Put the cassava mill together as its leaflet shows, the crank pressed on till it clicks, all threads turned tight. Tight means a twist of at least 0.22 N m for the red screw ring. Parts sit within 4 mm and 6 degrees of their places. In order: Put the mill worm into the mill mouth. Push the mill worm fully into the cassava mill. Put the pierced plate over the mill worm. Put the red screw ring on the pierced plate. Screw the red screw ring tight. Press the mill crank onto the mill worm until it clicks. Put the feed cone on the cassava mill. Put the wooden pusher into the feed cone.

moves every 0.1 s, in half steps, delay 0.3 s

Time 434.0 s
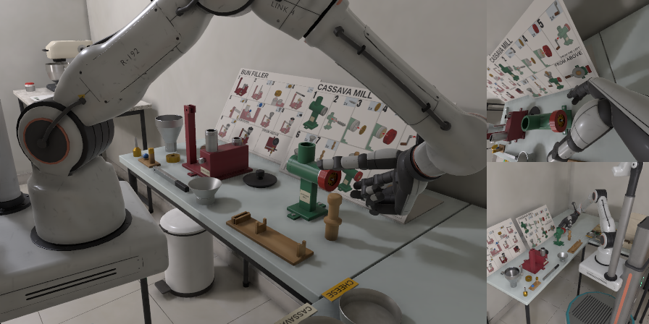C520 R554577439425534556564559550136t521485675i533648677m509645678r486557594l470556585e494483393

R486470564483502494500t500514501i500487501m500488500
R480460583479502493500t500515500i500487500m500487500
R479466581479504493500t500512500i500489500m500487500
R480468579480506491500t500512500i500489500m500488500
R476472577482506492500t500514500i500488500m500488500
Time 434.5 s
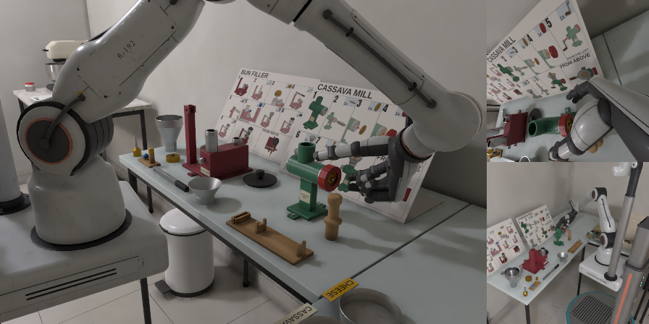C520 R552573450427542554566561543116t521499676i533635678m509637678r486557594l470556585e488476399

R471476579482506492500t500513500i500489500m500488500
R469482578482506492500t500511500i500488500m500488500
R468486576482506492500t500510500i500488500m500488500
R464490576482506492500t500509500i500488500m500488500
R459492576484508491500t500509500i500488500m500488500
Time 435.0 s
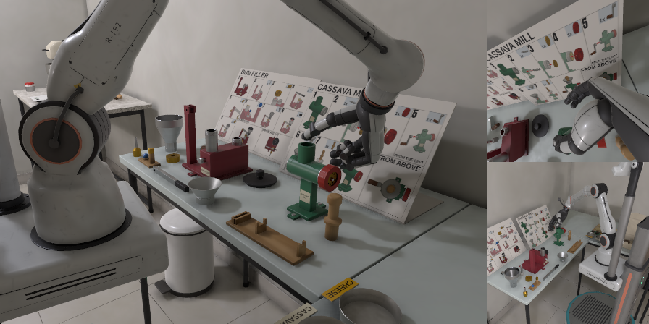C520 R546567471433556549573563528078t521518676i533617678m508617678r486557594l470556585e474465409

R457494575484508491500t500509500i500488500m501488500
R457496571484508493500t500509500i500488500m501488500
R456498572484508493500t500509500i500488500m500488500
R455500572484508491500t500509500i500494500m500490500
R454502569484508491500t500510500i500494500m500495500
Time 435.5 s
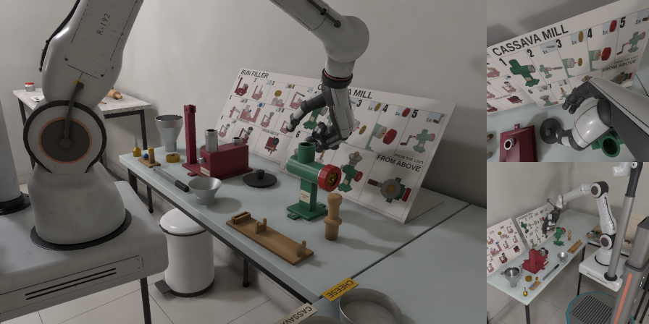C520 R536567491441568543579560513043t521532676i533597678m509597678r486557594l470556585e462460417

R451502570486508492500t500501500i500497500m500499500
R452504568486508492500t501506498i500493498m500496498r500500498l501500498
R450504567487508490500t500503500i500499500m500499500r500499500l501500500
R450504567487508490500t500505499i500498499m500498499r499500500l500500499
R450506567489508491500t501509498i499496499m499496499r500501497l500501497
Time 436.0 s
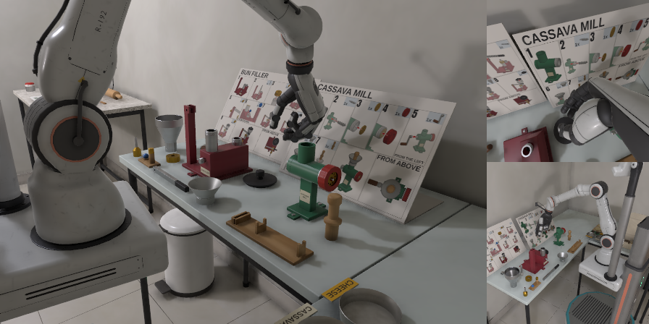C520 R524568510450579536584554498023t521542676i533586678m509588677r486557593l470556584e454459423

R450508567489508491500t500498501i500501501m500501501r500500501l500500501
R446508566489508491500t500503500i500499500m500499500r500500499l501500500
R446506566489508491500t499496502i501504501m500503501r500500502l500499502
R447508564490510489500r500500501
R447510564490510489500l500500501
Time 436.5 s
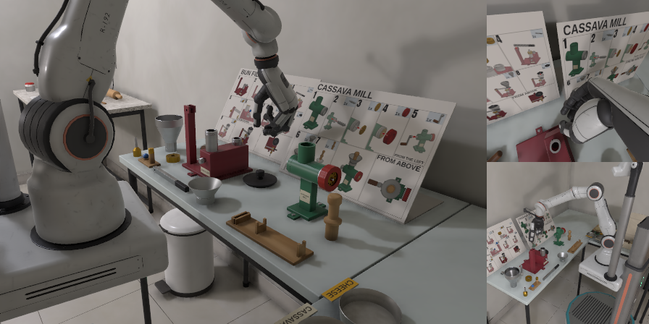C520 R511571528460587530588545486016t522547676i533584678m509586677r486557593l470556584e450460432

R447510564490508489500
R447510564490508489500
R445512563491508487500
R445514563491510487500
R443514564491510487500
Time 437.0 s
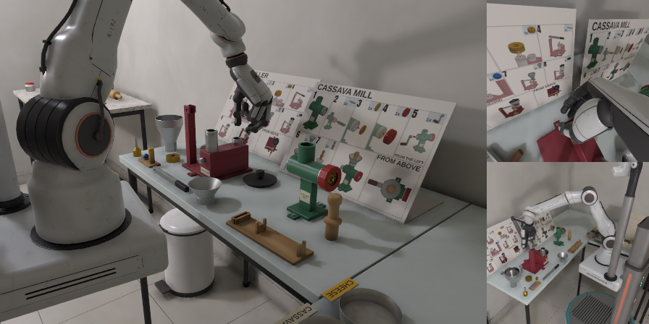C520 R497574546473594523591533473020t521546677i534587678m509587678r486557594l470556585e446466446

R444514560491508487500
R444516560491508487500
R442520560493510486500
R444524556493510486500
R444526556493508486500
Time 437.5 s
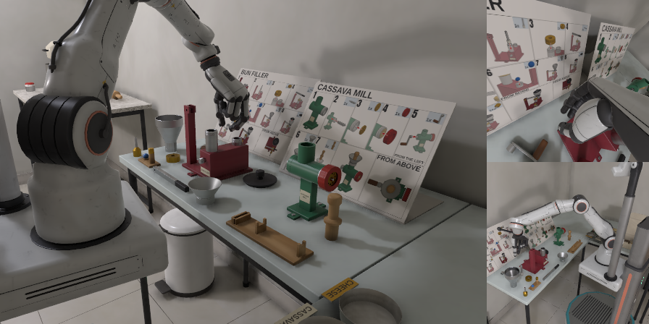C520 R483578563488598515591517463020t521546677i534587678m509587678r486557594l470556585e440479464

R446536552495508487500
R450542543496506489500
R462546531497506492500
R473544521501504494500
R484530510
